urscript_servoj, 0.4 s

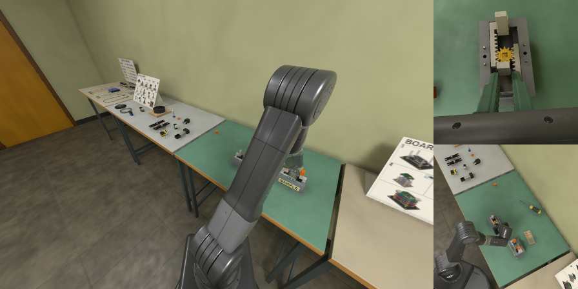R joints 47 36 103 -132 -59 -130, 489 -188 74, 39 50 -77, 78 -62 0, 15. Torso joints 443. Base. Camera -82 -1 618, 79 1 -61, 1 -100 0
servoj([0.8159, 0.6352, 1.7900, -2.3123, -1.0212, -2.2755])
rq_move(220)
set_torso([0.443])
set_base([0.000, 0.000, 0.0000])

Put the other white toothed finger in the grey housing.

servoj([0.8159, 0.6355, 1.7907, -2.3121, -1.0203, -2.2761])
rq_move(194)
